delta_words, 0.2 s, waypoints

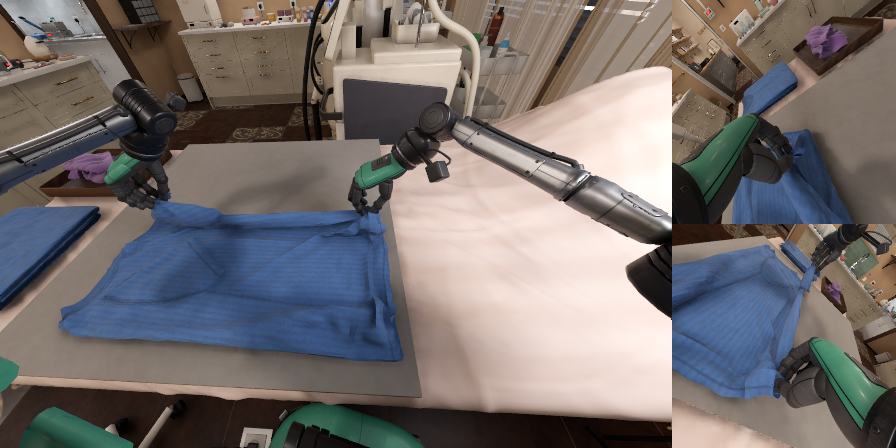R 57 361 377, -2 100 3, -100 -2 9, 3, tips 16 42 121, 21 61 124, 4 60 124, -13 58 122, -28 59 109. L -415 304 389, -6 100 3, 100 6 -2, 1, tips 16 -41 122, 21 -57 125, 4 -57 124, -13 -53 122, -28 -55 109. Base. Head 15 35. Camera 1215, -4 73 68, 100 6 0

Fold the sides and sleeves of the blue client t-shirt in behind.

R left 1 up 3 near 11 tipnear 2 close 3t501505498i500495498m500499499r500500500l500500500 L left 1 up 2 near 18 tipnear 2 close 1t501493497i500505498m500502499r500500500 B500500500
